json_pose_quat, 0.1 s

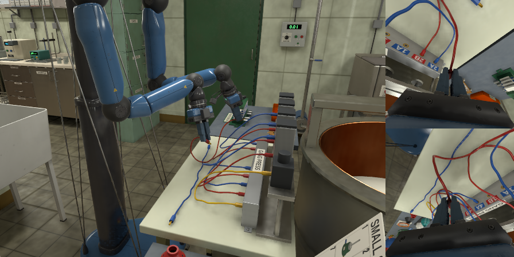R 369 11 146, 29 -23 -93, 62 78 0, 11. L 458 254 161, 32 19 -93, -51 86 0, 11. Base. Camera 639 -951 584, -29 88 -37, 95 32 0
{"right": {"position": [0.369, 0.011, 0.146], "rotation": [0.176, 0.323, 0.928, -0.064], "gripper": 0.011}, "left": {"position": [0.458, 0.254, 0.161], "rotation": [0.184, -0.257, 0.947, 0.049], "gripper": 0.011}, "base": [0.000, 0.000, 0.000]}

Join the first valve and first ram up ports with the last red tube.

{"right": {"position": [0.396, 0.029, 0.138], "rotation": [0.184, 0.250, 0.950, -0.046], "gripper": 0.000}, "left": {"position": [0.481, 0.246, 0.175], "rotation": [0.186, -0.204, 0.960, 0.038], "gripper": 0.000}}
